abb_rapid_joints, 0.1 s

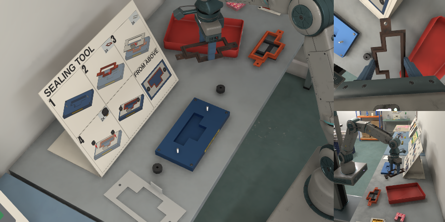R joints 28 29 16 86 -8 66 -63, 584 -156 111, -1 1 -100, 79 -61 -1, 71. Torso joints 381. Base. Camera -48 834 1194, 41 -50 -76, -80 -60 -3
MoveAbsJ [27.6,29.4,15.6,86.0,-7.8,66.5,-62.8], vmax, fine, tool0;
g_MoveTo 70.5;
Set_torso [380.5];
Set_base [0.0,0.0,0.0];

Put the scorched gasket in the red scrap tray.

MoveAbsJ [28.1,35.9,12.7,76.3,-7.3,68.8,-57.7], vmax, fine, tool0;
g_MoveTo 60.1;
